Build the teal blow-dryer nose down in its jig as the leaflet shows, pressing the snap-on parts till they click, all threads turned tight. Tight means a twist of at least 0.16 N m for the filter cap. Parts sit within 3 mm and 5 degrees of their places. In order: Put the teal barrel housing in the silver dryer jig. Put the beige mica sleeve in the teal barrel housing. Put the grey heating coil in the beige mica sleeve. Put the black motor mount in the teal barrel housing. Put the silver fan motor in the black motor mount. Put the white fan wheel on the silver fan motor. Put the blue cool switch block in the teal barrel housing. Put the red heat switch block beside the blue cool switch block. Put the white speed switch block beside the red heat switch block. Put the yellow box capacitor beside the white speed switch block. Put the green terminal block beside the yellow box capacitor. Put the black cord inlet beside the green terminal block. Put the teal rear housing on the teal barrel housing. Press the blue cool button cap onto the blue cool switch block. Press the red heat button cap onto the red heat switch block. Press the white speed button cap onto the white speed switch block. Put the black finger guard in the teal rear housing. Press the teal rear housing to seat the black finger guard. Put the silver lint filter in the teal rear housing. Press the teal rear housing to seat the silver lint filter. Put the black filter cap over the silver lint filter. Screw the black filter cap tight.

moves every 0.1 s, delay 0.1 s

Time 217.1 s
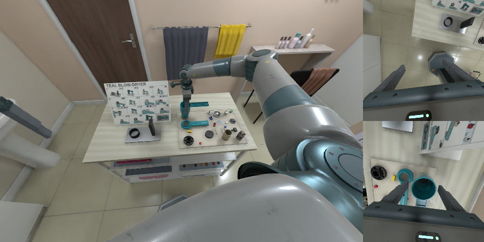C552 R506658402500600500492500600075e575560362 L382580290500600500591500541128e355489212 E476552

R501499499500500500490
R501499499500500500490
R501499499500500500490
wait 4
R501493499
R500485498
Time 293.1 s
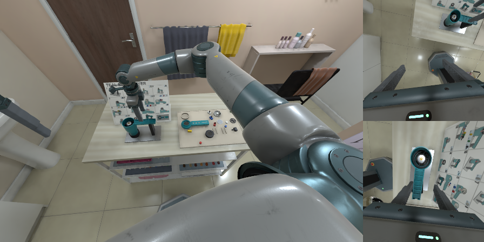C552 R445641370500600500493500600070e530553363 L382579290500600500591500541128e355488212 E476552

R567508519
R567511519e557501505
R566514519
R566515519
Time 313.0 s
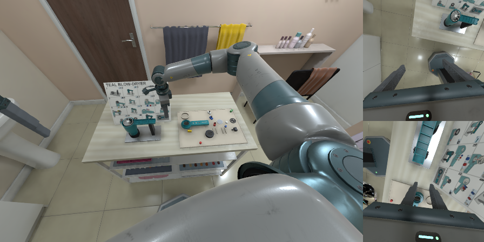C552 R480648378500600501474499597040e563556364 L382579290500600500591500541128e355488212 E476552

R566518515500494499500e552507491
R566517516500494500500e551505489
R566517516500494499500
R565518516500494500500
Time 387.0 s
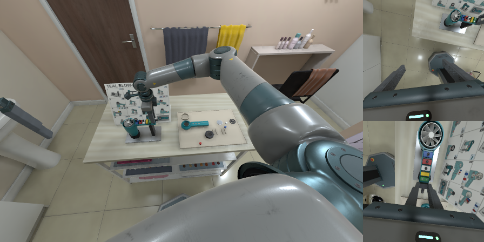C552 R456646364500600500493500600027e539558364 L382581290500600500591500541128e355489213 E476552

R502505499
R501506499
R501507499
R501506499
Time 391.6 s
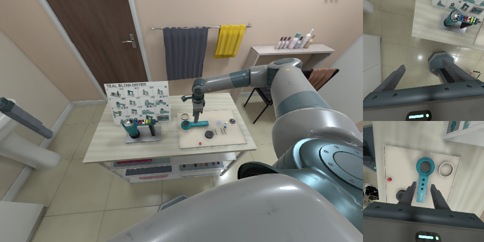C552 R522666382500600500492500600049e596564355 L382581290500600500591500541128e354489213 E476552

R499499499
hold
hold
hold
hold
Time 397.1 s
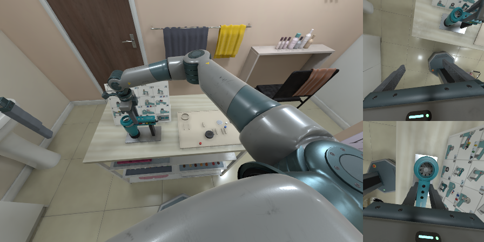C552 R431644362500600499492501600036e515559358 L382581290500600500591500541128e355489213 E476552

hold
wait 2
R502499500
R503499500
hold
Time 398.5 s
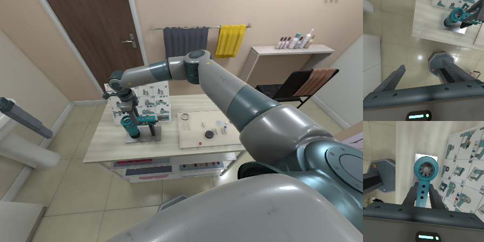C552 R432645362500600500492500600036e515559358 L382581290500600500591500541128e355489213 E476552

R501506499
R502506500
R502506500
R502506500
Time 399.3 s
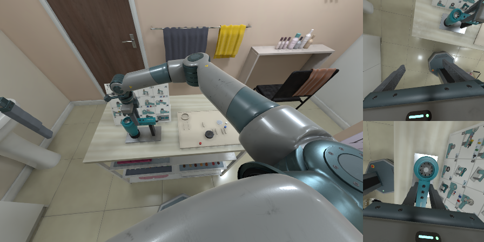C552 R432649363500600500493500600036e514561358 L382581290500600500591500541128e355489213 E476552

hold
hold
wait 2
R502502499
R502506499
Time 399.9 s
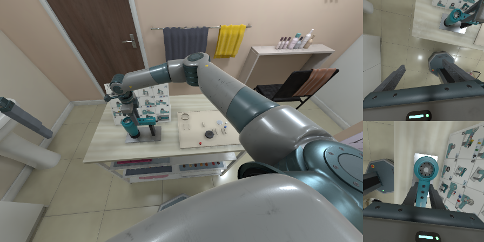C552 R432648363500600500493500600036e515561358 L382581290500600500591500541128e355489213 E476552

R502509499
R502512499
hold
hold
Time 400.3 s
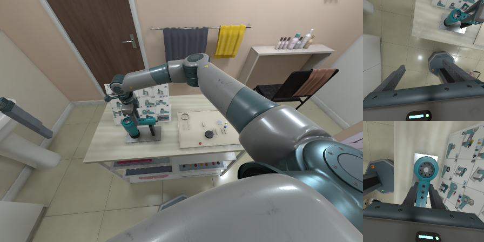C552 R431649363500600500493500600036e514562358 L382581290500600500591500541128e355489214 E476552

R501508499
R501505499
R501502499
R501499499
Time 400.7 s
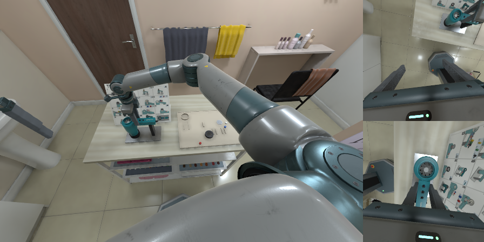C552 R431649363500600500493500600036e514562358 L382581291500600500591500541128e355489214 E476552

R501498499
hold
hold
R502499499500500501510
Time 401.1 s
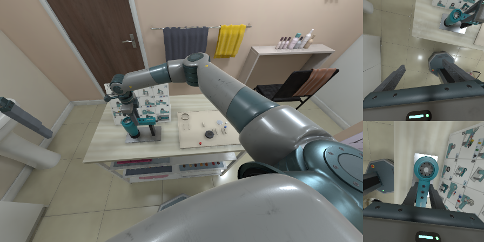C552 R432649362500600500493500600036e515561358 L382580290500600500591500541128e355489213 E476552

hold
hold
hold
hold
hold
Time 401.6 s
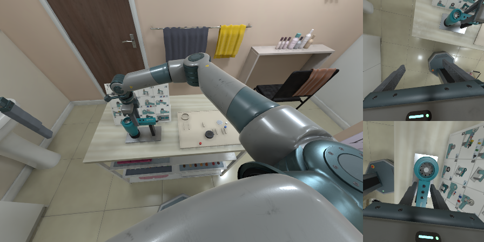C552 R432649362500600500493500600046e515561358 L382580290500600500591500541128e355489213 E476552

R501492500
R501484500
R502474500
R506469499
R518472501500498500500
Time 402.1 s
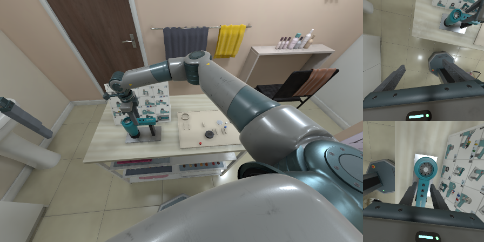C552 R432643363500600500493500600046e516557359 L382581290500600500591500541128e355489213 E476552

R533480502500496500483
R550492505500494500500
R562501506499493500500
R568507507499492500500
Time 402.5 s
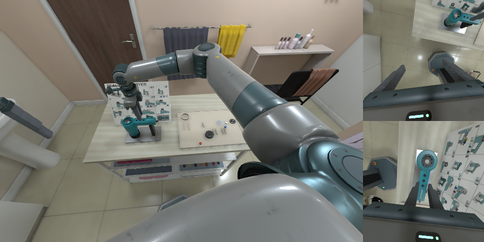C552 R443637364499600501488499599029e531554363 L383581290500600500591500541128e355489213 E476552

R570511506499492499500
R570514506500492499500
R569516506500492499500e562505501
R569518506500492500500e561505498 Le500500504
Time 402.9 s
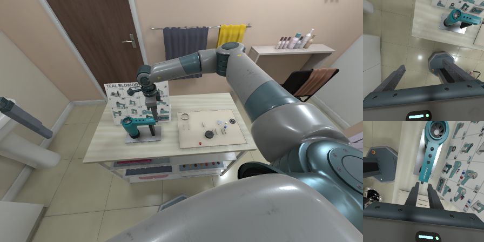C552 R466641366500600501479499598029e553556365 L382580290500600500591500541128e355489212 E476552

R568519506499492500500e561505495
R568521506499492500500
R568520506500492499500
R568520506500492499500
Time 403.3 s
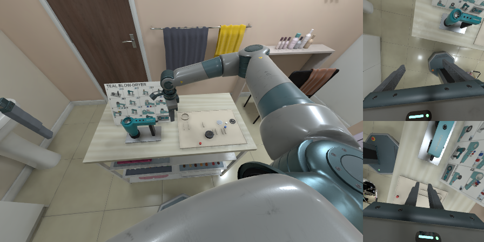C552 R489648369499600500469500595029e574558362 L382581290500600500591500541128e355489213 E476552

R568520506500492499500
R568520506500492500500
R567520506500492500500e553503479
R567520506500492500500e551501477
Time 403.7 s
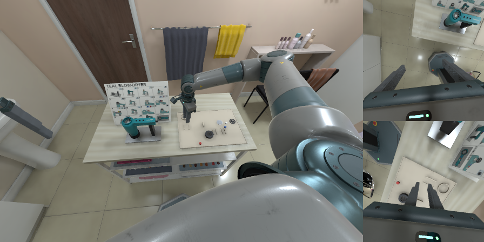C552 R512655371499600500460500592029e594560356 L382581290500600500591500541128e354489213 E476552

R567520506500492500500
R568520506500493499500
R568520506500493499500
R567520506500492499500
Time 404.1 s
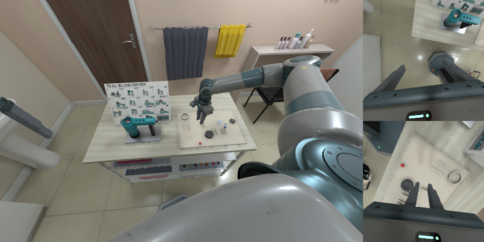C552 R535663374500600500452500588029e611561347 L382580290500600500591500541128e354489213 E476552

R567520506500492500500
R567520506500492500500
R567520506500492500500e530499474
R563519506500493500500e525498477
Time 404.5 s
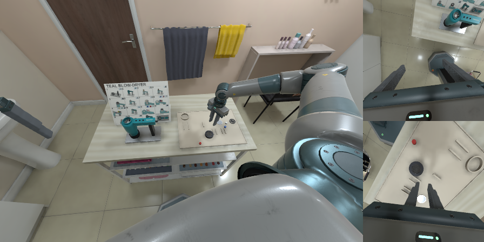C552 R558670376499600500444500583029e624561336 L382580290500600500591500541128e354489213 E476552

R557516505501493500500
R544512504
R531508502501497499500
R516504501500498499500
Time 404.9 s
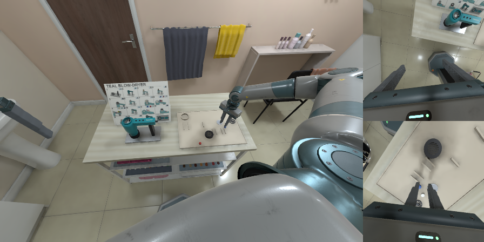C552 R576676378499600500438499578029e630561330 L382580290500600500591500541128e354489213 E476552

hold
hold
hold
hold
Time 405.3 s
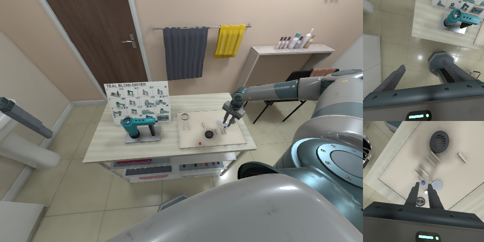C552 R579677378500600500436500577029e631561330 L382581290500600500591500541128e354489213 E476552

hold
hold
R499499498
R498499498
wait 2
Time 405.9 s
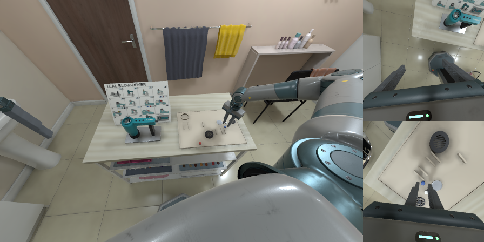C552 R579677378500600500436500577029e630561330 L382580290500600500591500541128e354489213 E476552

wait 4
R500502498
R500506498
R500512498
R501516498
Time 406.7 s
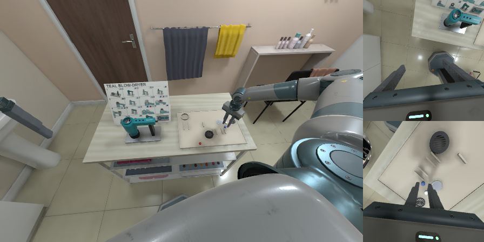C552 R579677378500600500436500577029e630562330 L382580290500600500591500541128e354489213 E476552

R501516498
R500513498
hold
hold
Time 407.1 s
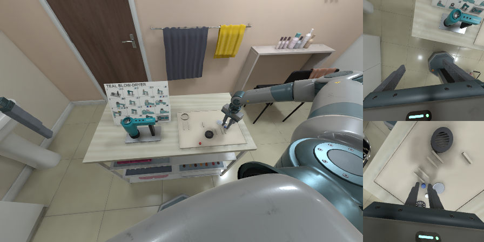C552 R579683378500600500436500577029e628564332 L382580290500600500591500541128e354489213 E476552

hold
R500499499
hold
R500499499500500500471
hold
R500499499
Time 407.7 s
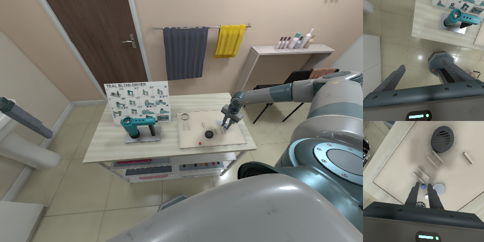C552 R579684378500600500436500577016e628564332 L382580290500600500591500541128e354489213 E476552

hold
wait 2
R500493499
R500486499
R497476499
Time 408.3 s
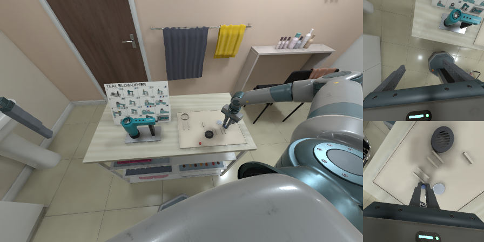C552 R579682378500600500436500577015e629563331 L382580290500600500591500541128e354489213 E476552

R492469498500501500500
R477467496500503500500
R462468495500505500500e491491511
R448473494500506500500e480495521
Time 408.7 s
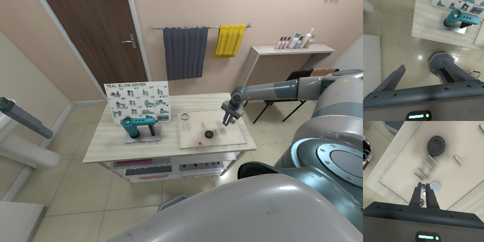C552 R573672377500600500439500579015e629561331 L382580290500600500591500541128e354489213 E476552

R440477493500507500500e473496527
R436479492500507500500
R434480492500507500500
R435480492500507500500
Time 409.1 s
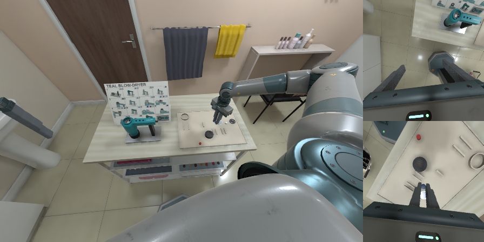C552 R552665375500600500446500584015e620560340 L382581290500600500591500541128e354489213 E476552

R435481492500508500500
R435481492500508501500e454497531
R435481492500508501500
R435481492500507501500
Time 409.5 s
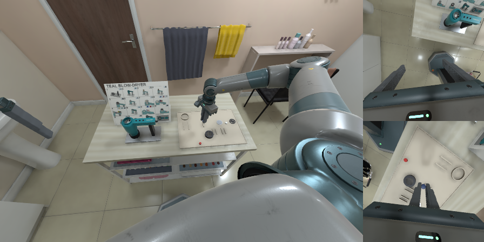C552 R530658373500600500454500589015e605559350 L382581290500600500591500541128e354489213 E476552

R435481492500507500500
R435481492500507500500
R435481492500508500500
R435481492500508501500e442496519
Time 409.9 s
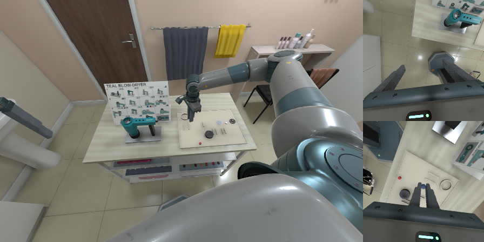C552 R507652370500600500462500592015e587558359 L382581290500600500591500541128e355489213 E476552

R435481492500507501500e439493517
R435480492500507501500
R436481492500507501500
R436480492500508501500
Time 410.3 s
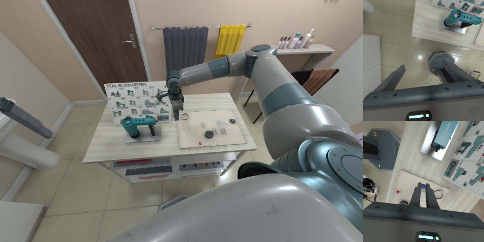C552 R485645368500600500470500595015e567556364 L382580290500600500591500541128e355489213 E476552

R436482492500508500500
R435482493501508500500
R436484492501507500500
R435485492501507501500
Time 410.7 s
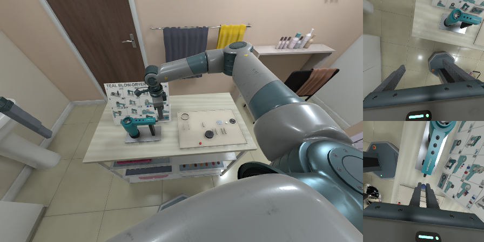C552 R463640366500600500479500598015e546554365 L382580290500600500591500541128e355489213 E476552

R436487492501507501500
R437489493500508501500
R441492493500507501500
R450499494500506501500e446502485
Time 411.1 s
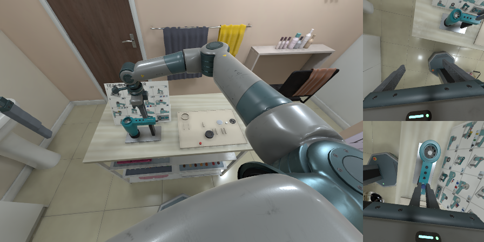C552 R441636363500600499488501599015e525554361 L382580290500600500591500541128e355489213 E476552

R462506495501505501500 Le500499504
R477511497
R490515498
R498509500
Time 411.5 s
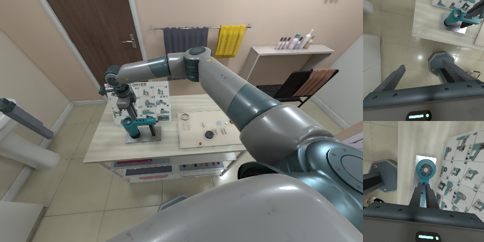C552 R430639362500600500492500600015e515557358 L383581290500600500591500541128e356489213 E476552

hold
hold
hold
hold
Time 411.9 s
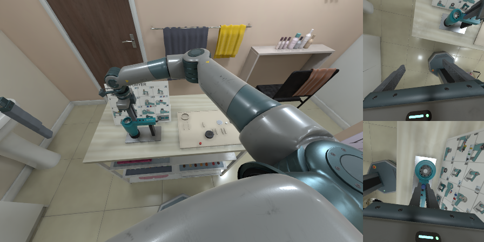C552 R430641362499600500492500600015e514558358 L382580290500600500591500541128e355489213 E476552

hold
hold
R503499500
hold
hold
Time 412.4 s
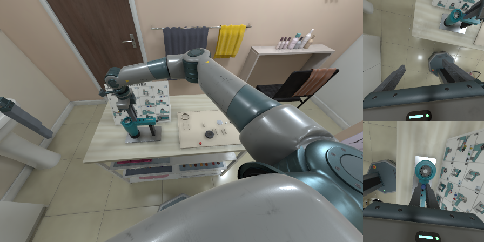C552 R430641362500600500492500600015e514558358 L382581290500600500591500541128e355489213 E476552

hold
R501499499500500499500
hold
hold
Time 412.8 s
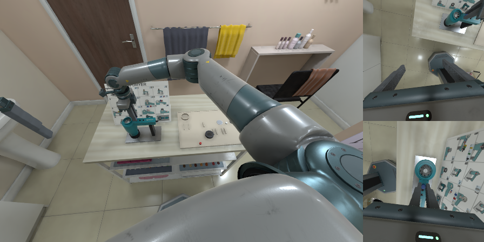C552 R430641362500600500492500600015e514558358 L382580290500600500591500541128e355489213 E476552

R502499499
hold
hold
hold
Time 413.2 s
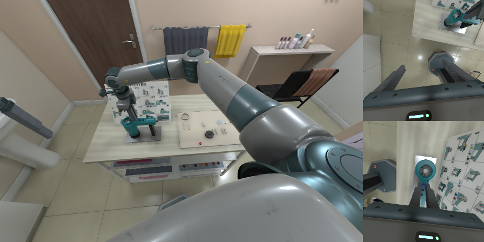C552 R430641362500600500492500600015e514558358 L382580290500600500591500541128e355489213 E476552

hold
R501500499
R502503499500500501500
R502505499
R503506500
R502506500
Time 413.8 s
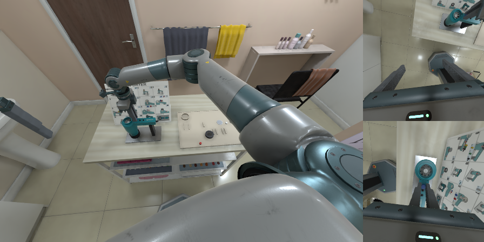C552 R430642362500600500492500600015e514559358 L382581290500600500591500541128e355489213 E476552

R502506500
R502506499
hold
R502499499
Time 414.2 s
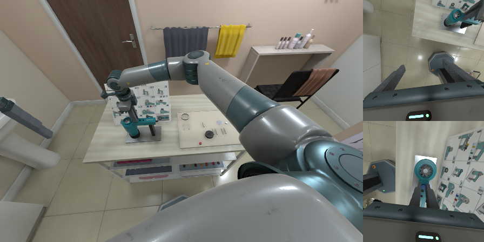C552 R430644363500600500492500600015e514560358 L382580290500600500591500541128e355489213 E476552

hold
hold
hold
hold
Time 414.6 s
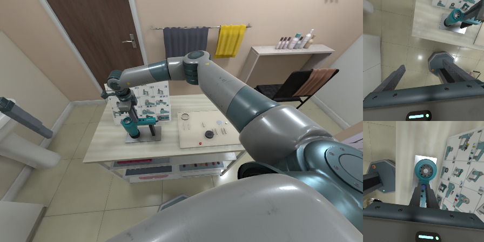C552 R430644362500600500492500600015e515559358 L382581290500600500591500541128e355489213 E476552

hold
R501498499500500500510
R501499499500500500508
hold
